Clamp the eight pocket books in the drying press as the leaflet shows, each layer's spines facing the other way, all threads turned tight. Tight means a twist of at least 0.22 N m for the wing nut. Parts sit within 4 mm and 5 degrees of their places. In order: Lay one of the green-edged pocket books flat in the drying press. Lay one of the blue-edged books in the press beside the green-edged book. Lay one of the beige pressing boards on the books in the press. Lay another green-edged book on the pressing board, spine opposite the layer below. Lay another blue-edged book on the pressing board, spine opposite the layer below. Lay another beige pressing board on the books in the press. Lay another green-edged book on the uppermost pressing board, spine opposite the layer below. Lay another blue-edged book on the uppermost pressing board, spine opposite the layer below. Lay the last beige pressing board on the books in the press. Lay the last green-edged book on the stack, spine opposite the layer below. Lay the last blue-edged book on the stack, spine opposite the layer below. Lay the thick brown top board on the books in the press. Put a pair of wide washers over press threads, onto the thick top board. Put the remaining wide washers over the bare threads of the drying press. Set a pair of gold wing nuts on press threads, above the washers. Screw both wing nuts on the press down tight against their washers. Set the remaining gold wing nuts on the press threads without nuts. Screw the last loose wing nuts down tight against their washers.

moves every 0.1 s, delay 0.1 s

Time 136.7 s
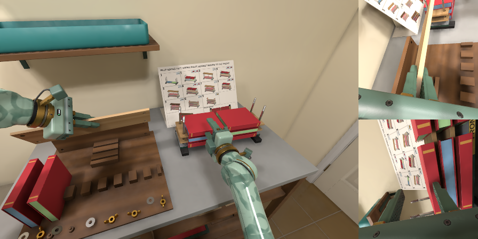C537 R525594361478506597501600494055e547612240 L433574343552565555530546416008e361549256 E518537

R501498495 L531481481476496485500
R502496490 L533483482474496484500
R500490482500498500500 L534484483474496484500
R496485476500495500500 L535485484474496483500
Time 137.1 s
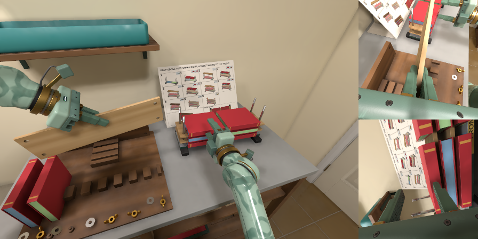C537 R525592359478506597501600494055e547613238 L444567337563569536540510409008e363546262 E518537

R491479475501491501500 L535485486474496483500
R487476476502487501500 L534486488474496484500
R484474475502485501500 L535486491474496484500
R484474474501485501500 L535487494474496483500
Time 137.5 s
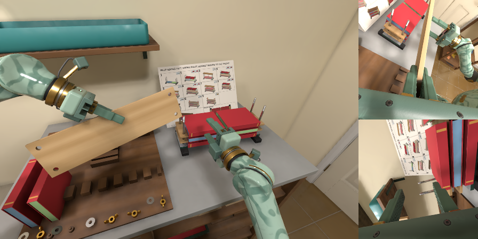C537 R521584348464505593501600496055e554615235 L460562331578561514542465417008e366541272 E518537

R484474473501486501500 L534488496474496483500
R484474473502486501500e524495504 L533488499474496483500
R485475472502486500500e523494504 L532490503473495483500e513493521
R486475471502486500500e524492505 L530492507473495483500
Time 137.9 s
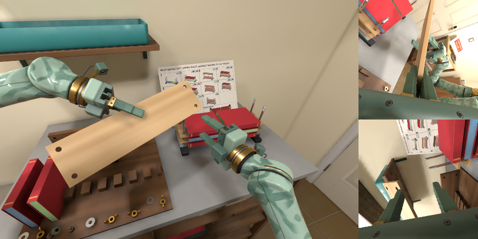C537 R514573337446502584501600497055e565614236 L474557330591542498533427440008e370539281 E518537

R487475470502486501500e524491506 L529494511474495483500
R487477472501487501500e521491507 L527499515474495484500
R486482480501489501500e514492510 L525506520474495484500
R485486490501492500500e505493511 L521510521477496485500
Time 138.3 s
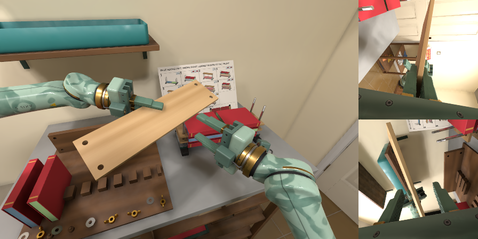C537 R507563325430500572500600500055e575610239 L488556336599514492512403481008e379539294 E518537

R485492502501495500500 L515511518483496489500
R484496509 L509509512488497493500
R485499511 L504505506494498496500
R486499511
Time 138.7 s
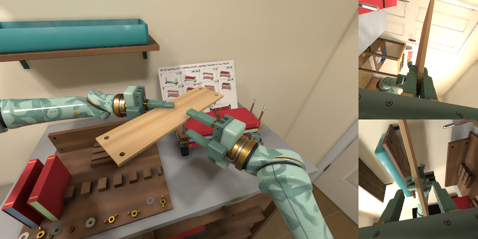C537 R502561327427500569500600500055e573608243 L493560342600501494501400499008e383544299 E518537

R490499509 L499500500500500500500
R494499505
R498499502 L500499499
hold
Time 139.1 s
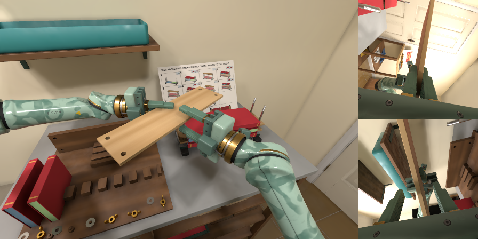C537 R498561330427500569500600500055e570607247 L493560342600500494500400500008e384544299 E518537

hold
hold
R500501499500500500460
R501503498500500500460
R501502498500500500460
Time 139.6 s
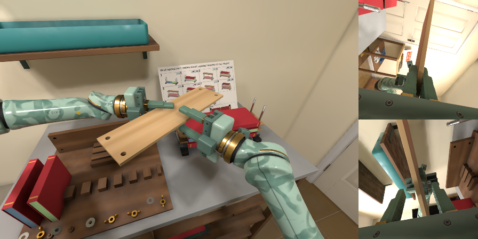C537 R498561330427500569500600500035e570607247 L493560342600500494500400500008e384544299 E518537

R500500499500500500480
hold
R500500500
hold
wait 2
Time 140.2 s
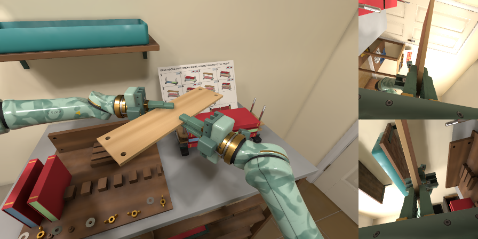C537 R498561330427500569500600500007e570607246 L493560342600501494501400499008e384544299 E518537

hold
L500499499499500499527
hold
L500500500500500500500
hold
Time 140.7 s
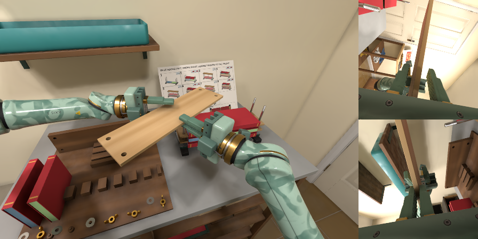C537 R498562330427500569500600500007e570607246 L493560342600500494500400500035e384544299 E518537

L495499499
L487499499
L473500500500500501500
L459502501500500502500
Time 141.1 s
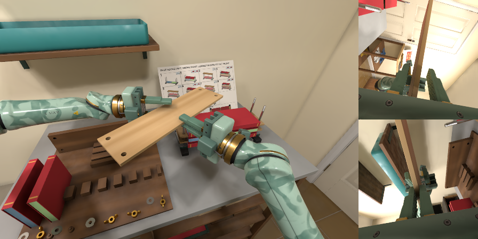C537 R498562330427500569500600500007e570607246 L490560342600500494500400500035e382544297 E518537

L454509499499499507500
R501499500500501500500 L459519494498498515500
R506502507500503500500 L465526489497497522500
R512505516500506501500e495503499 L468531485496496527500
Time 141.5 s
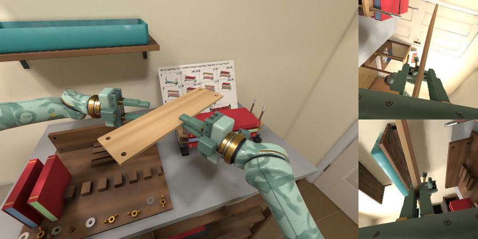C537 R498562330428500569500600500007e570607246 L472564342599512496512401501035e374543287 E518537

R519508525500509501500e493503499 L466533483496496530500
R525511532501511500500e493502500 L462532482497496530500
R530512535501513500500e494500501 L458529481497495530500
R533513536500514500500e493500502 L454526479496495531500
